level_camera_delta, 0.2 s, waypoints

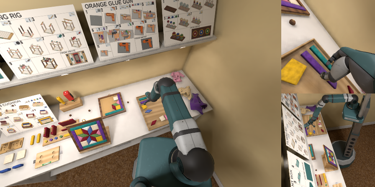R 83 1001 605, 13 99 5, -35 0 94, 17, tips 15 25 124, 16 69 125, 6 43 74. Base. Head 9 56. Camera 1045, 0 83 56, 100 0 0

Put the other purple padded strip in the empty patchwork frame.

R503512500500501500501t500500500i500500500m500500499 B500500500 E500500
